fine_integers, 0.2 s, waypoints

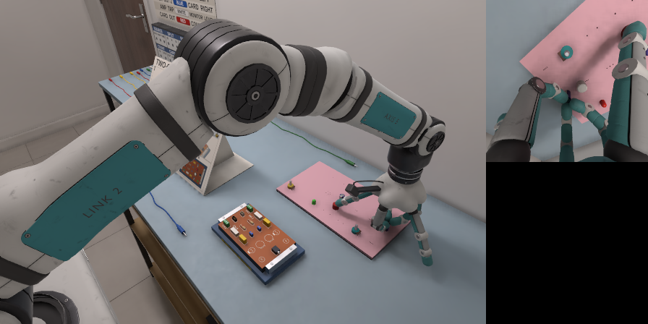R 726 -131 827, 0 0 -100, 100 -2 0, 7, tips 0 -11 133, 110 -36 132, 7 10 133, -7 9 133, -107 -35 133. Base. Camera 195 -317 1403, 47 64 -61, 77 -63 -7
72561,-13145,82744,22473,21922,74,705,0,-1129,13261,10956,-3561,13229,734,955,13278,-705,875,13284,-10750,-3486,13336,0,0,0

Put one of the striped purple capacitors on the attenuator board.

72566,-13107,83133,22475,21924,72,437,0,-1038,13188,10990,-3563,13201,617,845,13134,-613,807,13220,-10654,-3469,13409,-1,-5,1
